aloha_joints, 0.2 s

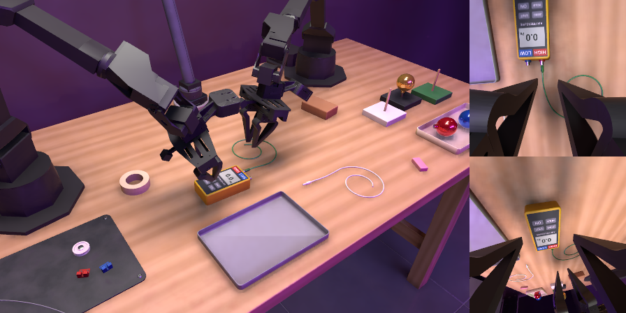R joints 38 2 119 28 49 -55, 305 -182 85, -6 41 -91, -97 19 15, 66. L joints 63 36 66 7 65 134, 298 -44 81, 1 -26 -97, -96 27 -8, 26. Camera 805 -542 564, -60 53 -60, 66 75 0
[1.098, 0.625, 1.144, 0.124, 1.137, 2.347, 0.39, 0.672, 0.038, 2.079, 0.494, 0.858, -0.968, 1.00]

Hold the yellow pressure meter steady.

[1.103, 0.631, 1.168, 0.128, 1.094, 2.402, 0.39, 0.674, 0.066, 2.093, 0.542, 0.829, -1.064, 1.00]
